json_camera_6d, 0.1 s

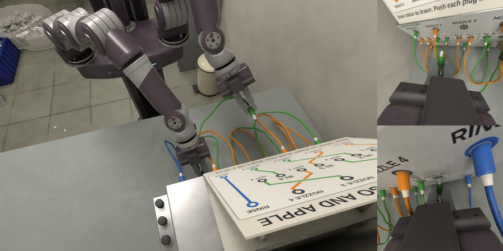R 49 158 653, 37 82 44, -93 35 12, 14. L 181 -54 588, 55 74 39, -83 44 33, 14. Base. Camera 1625, -4 -49 -87
{"right": {"position": [0.049, 0.158, 0.653], "rotation": [0.058, 0.456, -0.888, -0.927, 0.354, 0.121], "gripper": 0.014}, "left": {"position": [0.181, -0.054, 0.588], "rotation": [-0.073, 0.506, -0.859, -0.831, 0.445, 0.333], "gripper": 0.014}, "base": [0.000, 0.000, 0.000]}

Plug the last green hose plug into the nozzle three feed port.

{"right": {"position": [0.051, 0.166, 0.648], "rotation": [0.053, 0.451, -0.891, -0.925, 0.358, 0.126], "gripper": 0.000}, "left": {"position": [0.181, -0.054, 0.588], "rotation": [-0.073, 0.506, -0.859, -0.832, 0.445, 0.333], "gripper": 0.000}, "base": [0.000, 0.000, 0.000]}
